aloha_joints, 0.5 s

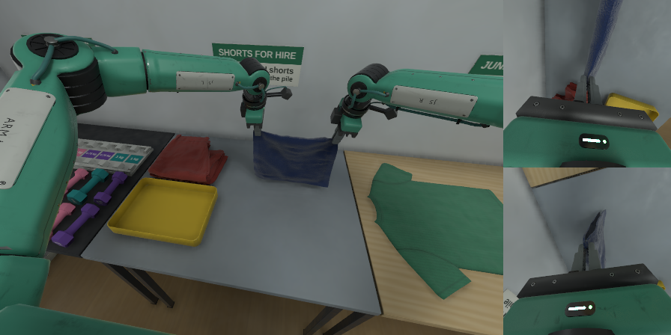R joints 107 32 -110 84 -84 69 -39, 726 -178 1058, 26 6 -96, -97 2 -26, 7. L joints 109 20 -113 78 -81 66 -33, 733 80 1058, 27 -5 -96, -96 -2 -27, 4. Torso joints 656. Base. Head 9 43. Camera 139 12 1451, 72 11 -69, 15 -99 0
[1.897, 0.345, -1.974, 1.362, -1.405, 1.159, -0.576, 0.04, 1.874, 0.561, -1.923, 1.458, -1.463, 1.201, -0.687, 0.06, 0.656, 0.000, 0.000, 0.000, 0.149, 0.753]

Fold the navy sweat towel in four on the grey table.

[1.877, 0.319, -1.971, 1.288, -1.429, 1.136, -0.611, 0.01, 1.853, 0.528, -1.916, 1.379, -1.481, 1.180, -0.727, 0.07, 0.656, 0.000, 0.000, 0.000, 0.149, 0.754]
